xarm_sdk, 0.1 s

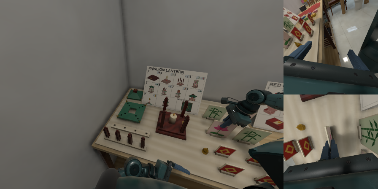R 327 -534 117, 11 18 -98, 85 -52 0, 4. L 163 -195 58, -44 -81 -39, -60 58 -55, 110. Base. Camera 113 -22 590, 76 -20 -62, -26 -97 0
right.set_servo_cartesian([326.6, -534.1, 117.3, 179.7, -12.1, 58.6])
right.set_gripper_position(28)
left.set_servo_cartesian([162.7, -194.5, 58.4, -125.3, -47.9, 179.5])
left.set_gripper_position(850)
base.move(0.0, 0.0, 0.0)

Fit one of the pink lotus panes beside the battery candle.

right.set_servo_cartesian([326.6, -534.1, 120.3, 179.7, -12.1, 58.6])
right.set_gripper_position(2)
